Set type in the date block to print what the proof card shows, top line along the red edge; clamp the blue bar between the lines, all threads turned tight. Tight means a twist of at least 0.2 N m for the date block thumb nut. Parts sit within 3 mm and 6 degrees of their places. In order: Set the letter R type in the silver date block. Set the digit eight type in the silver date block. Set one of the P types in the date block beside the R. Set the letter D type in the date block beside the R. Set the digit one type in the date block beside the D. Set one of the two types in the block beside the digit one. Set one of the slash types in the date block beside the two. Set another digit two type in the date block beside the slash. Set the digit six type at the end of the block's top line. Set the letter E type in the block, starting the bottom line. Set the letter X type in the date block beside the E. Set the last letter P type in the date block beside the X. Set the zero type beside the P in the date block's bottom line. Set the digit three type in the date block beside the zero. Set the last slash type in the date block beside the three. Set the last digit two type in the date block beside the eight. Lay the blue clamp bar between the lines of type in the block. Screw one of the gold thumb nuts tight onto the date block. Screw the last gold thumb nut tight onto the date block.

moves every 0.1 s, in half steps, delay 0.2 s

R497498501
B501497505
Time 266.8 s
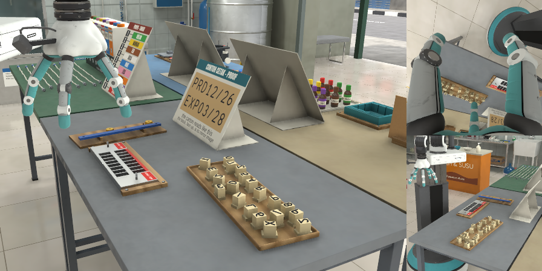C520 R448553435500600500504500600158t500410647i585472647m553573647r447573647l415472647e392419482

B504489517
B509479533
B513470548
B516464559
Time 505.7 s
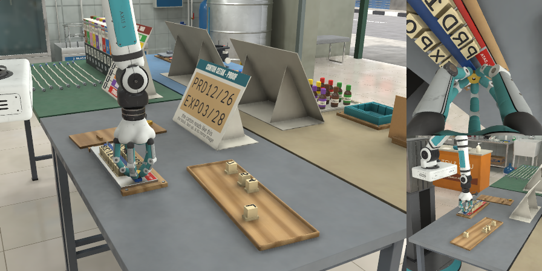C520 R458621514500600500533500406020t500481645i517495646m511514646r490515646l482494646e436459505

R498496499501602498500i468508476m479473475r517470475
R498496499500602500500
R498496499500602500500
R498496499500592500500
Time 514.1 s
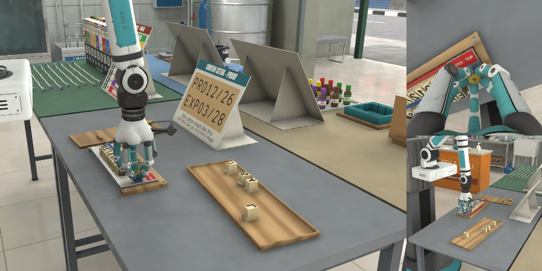C520 R458621514500600500418500443020t500482645i517494647m511515646r489515645l483494646e436460505

R499496497500498500500t500503499i494503498m497495498r503495498l505502498
R499496497500496500500t500499500i500499500m499500500r500499500l500499500
R498496499500492500500m500500499r500500499
R498498499500478500500t500500499i500500499m500500499r500500499l500500499
R498496499500444500500t500500499i500500499m501500499r500500499l500501499
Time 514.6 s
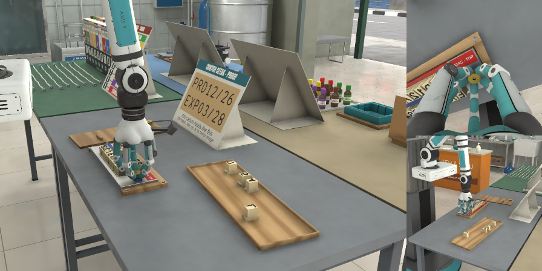C520 R458621514500600499421500439025t500480646i519493648m511517647r488517646l481493647e436459505

R499494497502412501500t500497499i502499499m502501499r499502499l497500499
R499494497502398501500t500494500i507498499m504504500r497505500l494499500
R498494496500396500500t500493501i508498499m504504500r496506500
R497496498500396500500t500496501i505499500r497504501
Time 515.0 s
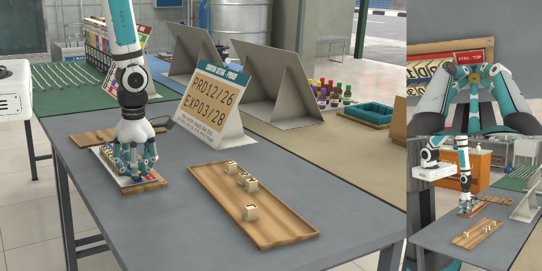C520 R458620514500600500465500406029t500478645i520492646m513518646r487518645l479493646e435459504

R498498499500396500500r499501501
R499500497500396500500
R499500497502396501500
R499498497502396501500i500501500
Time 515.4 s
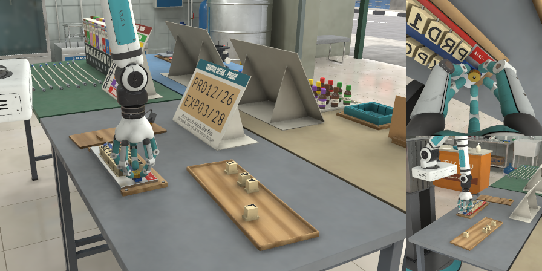C520 R458620514500600499542499409037t500473646i526491646m516522646r484522647l475492646e435459505

R499498497500396500500
R498498499500396500500
R498498499500396500500
R499498497500396500500
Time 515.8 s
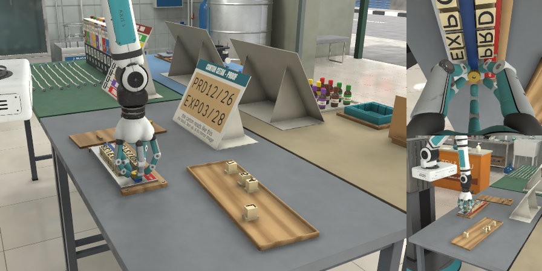C520 R458620514500600500597500475037t500473646i526492646m516522646r484521647l475492646e435459504

R499498497500396500500
R498498499500396500500
R498498499500396500500
R499500497500396500500
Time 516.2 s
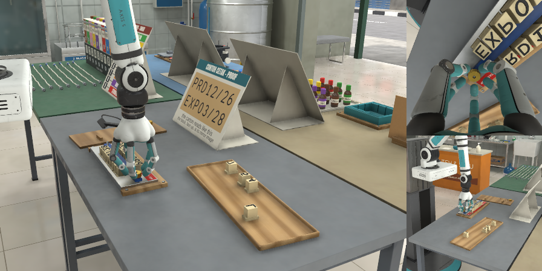C520 R458620514500600500591500542037t500473646i526492646m516522646r484521647l475492646e435459504

R499500497500396500500
R498498499500396500500
R498498499500396500500
R499498497500396500500
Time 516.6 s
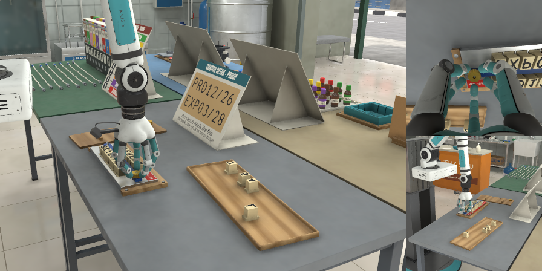C520 R458620514500600500534500594037t500473646i526492646m516522646r484521647l475492646e435459504

R499498497500396500500
R499498497500396500500
R497498498500396500500
R498498499500396500500
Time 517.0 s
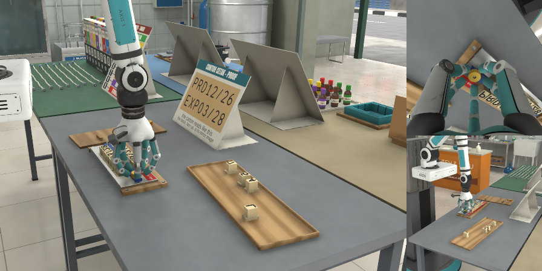C520 R458620514500600500458500591037t500473646i526492646m516522646r484521647l475492646e435459504

R498500499500396500500
R499500497500396500500
R499498497500396500500
R499498497500396500500
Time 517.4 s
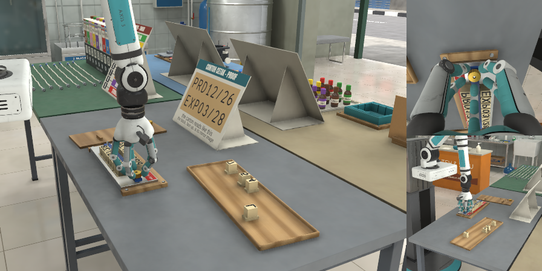C520 R458620514500600500406500534037t500473646i526492646m516522646r484521647l475492646e435459504

R498498499500426500500
R498498499500470500500
hold
hold
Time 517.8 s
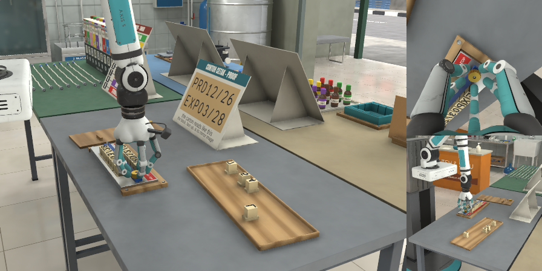C520 R458620515500600499402500482037t500473646i526492646m516522646r484521647l475492646e435459505

R499502497t500502500i498500500m499499500r501498500l502501500
R499504497502504501500t500505500i495501500m497496500r503496500l504502500
R499504497502512501500t500508500i491503500m495493500r503496500l504502500
R499500497500522500500t500504500i495502500m497496500r503496500l505502500
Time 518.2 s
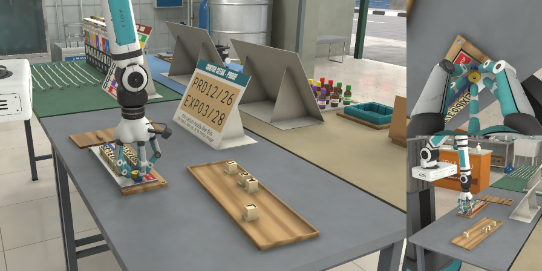C520 R458621514500600500401500483034t500475646i524492647m515521646r485520647l476492647e436459505

R499498497500554500500t500504500i495502500m497496500r503496500l505501500
R498498499500586500500t500503500i499500500m497497500r503496500l505501500
R498498499500598500500t500507497i489503495m494492495r506491495l509503495
R498500499500600500500t500517490i476508484m485481484r514480484l522507485
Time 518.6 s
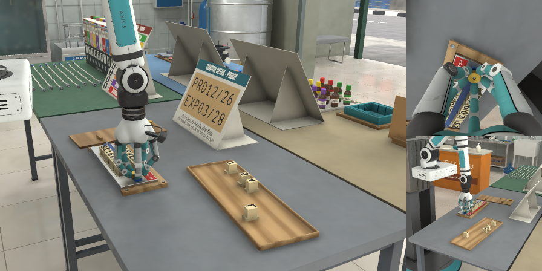C520 R458621514500600500405500531024t500480647i519493647m513516647r488517647l481494647e436459504

R499500497500604500500t500522486i470510478m481476478r517476479l528509479
R499498497500606500500t500519488i474510482m483480482r515479482l524507483
R498496499500606500500t500518489i476509483m483481483l524505484
R498496499500604500500i475510483m482480483r515478483l525505484
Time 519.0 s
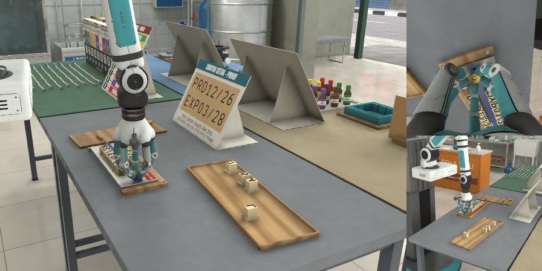C520 R458621514500600500455500589021t500482646i517494646m512514645r490515646l482496645e436460504

R498496499500602500500t500519488i475510482m482480482r515478482l526505483
R498496499500602500500
R499496497500602500500
R499496497500602500500
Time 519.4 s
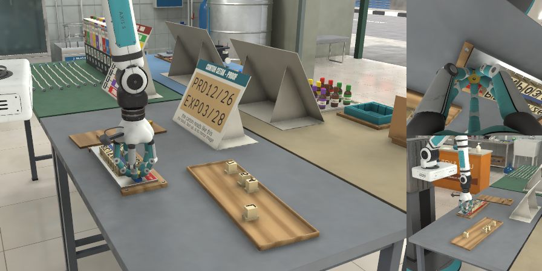C520 R458621514500600500521500598020t500482646i517494646m512514645r489515646l482495645e436459505

R499496497500602500500
R499496497500602500500
R499496497500604500500i474510482m481480482l526504483
R499496497500604500500
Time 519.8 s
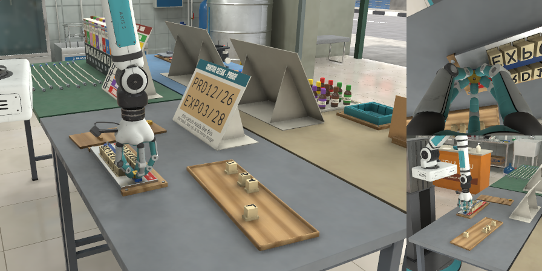C520 R458621514500600500583500556021t500482646i517494646m512514645r489515646l482495645e436460505

R499496497500602500500
R499496497500602500500
R499496497500602500500
R499496497501602498500
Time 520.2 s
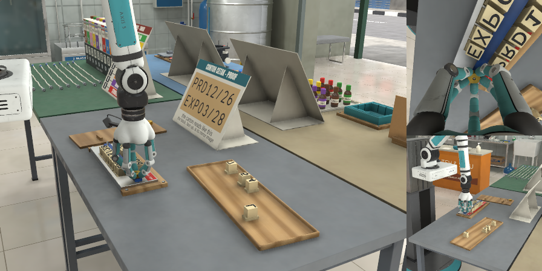C520 R458621514500600500598500481021t500482646i517494646m512514645r489515646l482495645e436460505

R499496497501602498500
R499496497500602500500
R499496497500602500500
R499496497500602500500
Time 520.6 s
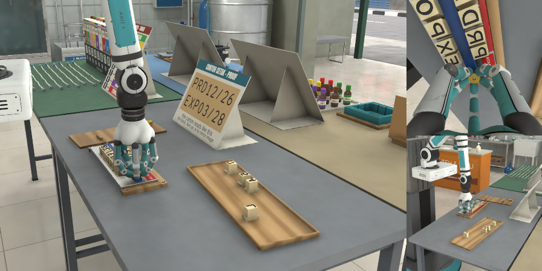C520 R458621514500600500557500418020t500482646i517494646m511514645r489515646l482494645e436460505

R499496497500602500500
R499496497500602500500
R498496499500602500500m481481482
R498496499500602500500
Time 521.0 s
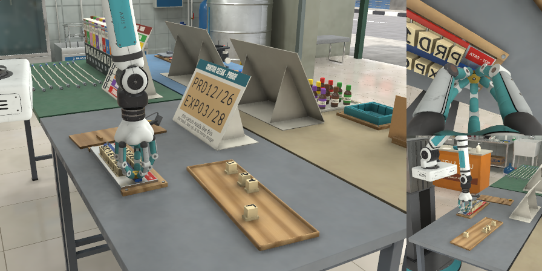C520 R458621514500600500475500403021t500482646i517494646m511514645r489515646l482494645e436460505

R499496497500602500500
R498496499500590500500
R498496499500552500500t500520487m481480482r518478481l527505482
hold
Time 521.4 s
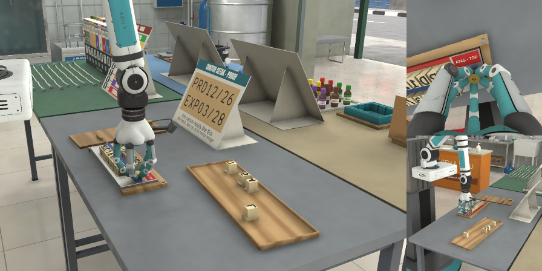C520 R458621514500600500422500438021t500482646i517495646m511515645r488515646l482494645e436460505

hold
R498496499500498500500t500518489i476508484m483481484r517480483l524505484
R498496499500496500500t500508496i489504494m492491494r508491494l512502494
R498496499500490500500t500499500i499500500m500499500r500499500l500500501
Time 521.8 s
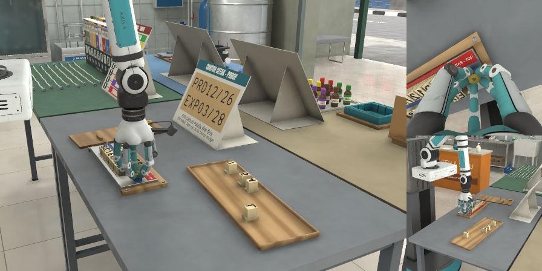C520 R458621514500600500418500443021t500482645i517495646m510515645r488515646l482494645e436460505

R498496499501480498500i501500500m500501500r500501500l499500500
R498494499501448498500
R498494499500416500500t500500499i500499499m500500499r500501499l499500499
R499494497500400500500t500499499i500499499m501500499r500501499l498500499
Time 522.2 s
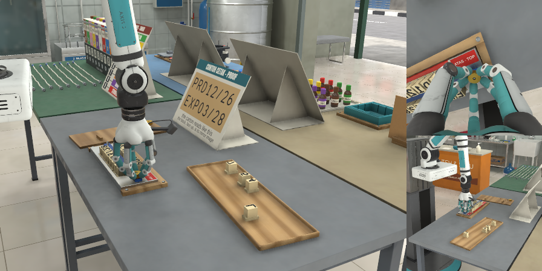C520 R458621514500600500431500427025t500480646i519495647m511517646r487516647l481493646e436459505

R499496497500396500500t500494500i504497499m504503499r497504499l495499500
R497496498500396500500i506497500m504504500r498504500
R498498499500396500500t500495501i505498501m503504501r498504501
R499498497500396500500i503499501l498499501
